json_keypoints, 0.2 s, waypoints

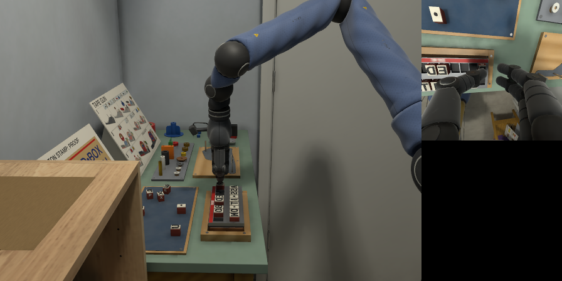R 478 -650 88, -7 -17 -98, -37 -91 18, 20, tips 0 -22 176, 15 20 178, -15 20 178. Base. Camera 876 383 523, -32 -90 -29, -94 34 -1
{"arm": {"points": [487.1, -630.6, 205.6, 485.7, -632.4, 84.0, 470.8, -668.4, 91.1], "thumb": [0.0, -21.8, 175.9], "index": [15.2, 20.4, 177.6], "middle": [-15.2, 20.3, 177.5]}, "base": [0.0, 0.0, 0.000]}

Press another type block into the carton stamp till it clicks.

{"arm": {"points": [486.1, -629.6, 197.7, 485.7, -631.9, 76.0, 470.3, -669.0, 83.6], "thumb": [0.0, -22.3, 176.9], "index": [15.2, 20.3, 177.6], "middle": [-15.2, 20.5, 177.5]}}
